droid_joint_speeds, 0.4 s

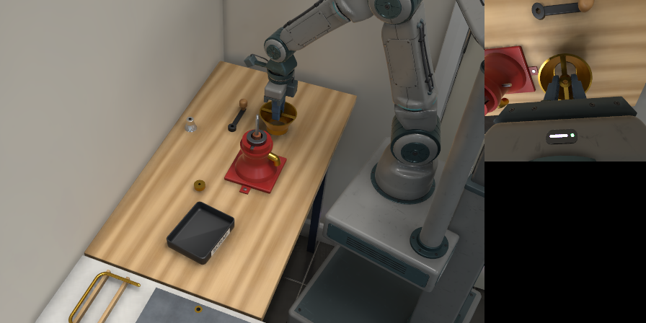R joints -23 12 -20 127 6 42 -13, 430 30 74, 0 0 -100, 22 -98 0, 23. Torso joints 418. Camera -198 1104 1194, 39 -56 -73, -82 -57 0

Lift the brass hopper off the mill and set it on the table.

[0.03, 0.08, 0.02, 0.03, 0.05, -0.10, -0.04, 1.00, 0.000]
